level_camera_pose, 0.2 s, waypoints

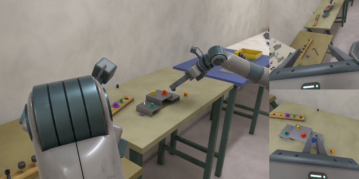R 202 453 1163, -62 70 37, 51 0 86, 19. L -107 283 424, -17 62 76, 94 33 -5, 128. Base. Camera 544, 1 38 93, 100 -2 0
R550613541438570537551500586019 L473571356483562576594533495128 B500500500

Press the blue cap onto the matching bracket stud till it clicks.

R551617543439569538552500585001
